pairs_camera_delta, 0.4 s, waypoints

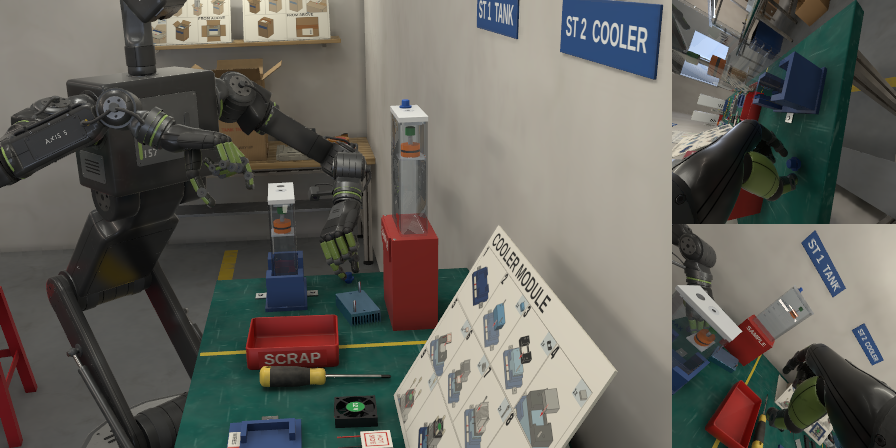R -180 -56 1312, 41 91 8, 91 -42 1, 36, tips 15 11 124, 15 82 126, 7 43 74, -10 40 66, -21 39 60. L 25 94 1599, 35 94 6, 57 -26 78, 16, tips 15 -26 125, 15 -69 126, 6 -44 74, -10 -40 66, -22 -39 59. Base. Camera 1389, -3 -95 -31

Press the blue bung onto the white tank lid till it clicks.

R: grip=+1 thumb thumb_x=+0 thumb_y=-1 thumb_z=+1 index index_x=+0 index_y=+0 index_z=+0 middle middle_x=+0 middle_y=+0 middle_z=+0 ring ring_x=+0 ring_y=+0 ring_z=-1 little little_x=+0 little_y=+0 little_z=+0 | L: position x=+0 y=+7 z=+2 grip=-1 thumb thumb_x=+0 thumb_y=+0 thumb_z=+0 index index_x=+0 index_y=+0 index_z=+0 middle middle_x=+0 middle_y=+0 middle_z=+0 ring ring_x=+0 ring_y=+0 ring_z=+0 little little_x=+0 little_y=+0 little_z=+0 | base forward=+0 left=+0 turn_left=+0.0
